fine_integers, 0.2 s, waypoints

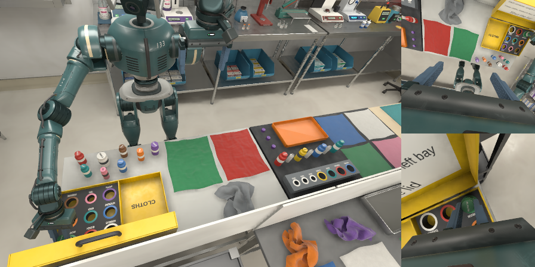R 684 -405 101, 41 -9 -91, -21 -98 0, 26. L 480 115 620, 0 0 -100, 0 -100 0, 110. Base. Camera 962 -88 961, -57 28 -77, 30 95 13
68421,-40490,10084,30085,-3182,6555,2583,47987,11532,61960,31411,16,15,11000,0,0,0

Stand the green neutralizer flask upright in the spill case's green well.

68421,-40490,9084,30085,-3167,6570,2145,47931,11499,61952,31410,25,22,11000,28,-4,-4
